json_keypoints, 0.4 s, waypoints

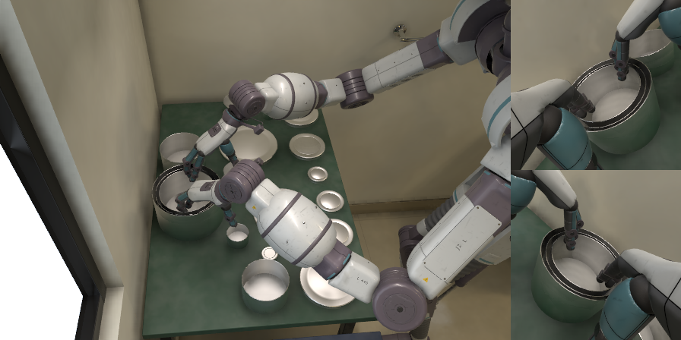R 779 -1 113, 0 4 -100, 89 45 2, 119, tips 21 -14 152, 30 130 154, 7 132 154. L 766 170 113, 0 -5 -100, -96 29 -2, 119, tips 21 14 152, 30 -130 154, 7 -131 154. Base. Camera 563 962 1141, 6 -69 -72, -100 -10 0
{"right": {"points": [779.1, -5.5, 232.7, 716.9, -31.8, 111.6, 841.2, 30.3, 114.0], "thumb": [21.3, -13.8, 151.8], "index": [29.9, 129.6, 153.6], "middle": [7.2, 131.6, 154.3]}, "left": {"points": [765.6, 175.5, 232.7, 699.4, 189.9, 111.7, 832.4, 149.7, 114.0], "thumb": [21.3, 13.8, 151.8], "index": [29.9, -129.6, 153.6], "middle": [6.7, -130.8, 154.2]}, "base": [0.0, 0.0, 0.000]}

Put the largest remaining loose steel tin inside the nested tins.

{"right": {"points": [780.3, -4.0, 227.4, 718.1, -29.1, 106.0, 844.0, 29.9, 108.9], "thumb": [21.2, -13.5, 151.9], "index": [30.0, 129.5, 153.6], "middle": [1.2, 125.6, 155.3]}, "left": {"points": [766.9, 174.6, 227.7, 701.0, 187.8, 106.4, 835.0, 151.1, 109.2], "thumb": [21.3, 13.5, 151.9], "middle": [0.9, -126.0, 154.8]}, "base": [0.0, 0.1, 0.000]}
